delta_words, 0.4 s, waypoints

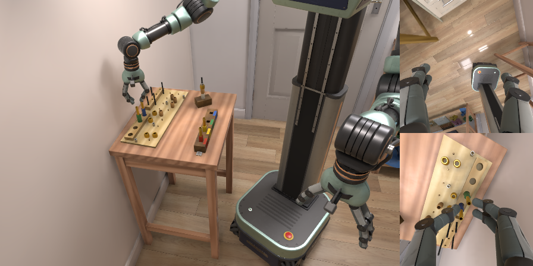R -316 699 1071, -7 100 -2, -98 -7 -19, 21, tips 0 -20 145, 12 19 147, -12 19 147. L 256 581 375, 0 100 0, -72 0 69, 126, tips 0 75 145, 12 -74 147, -12 -74 147. Base. Camera 850, -4 65 76, 100 6 0

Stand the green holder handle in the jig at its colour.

R left 8 down 19 away 7 cw 1 close 1t500501500i500500500m500500500 L right 0 tipaway 0 B500500500
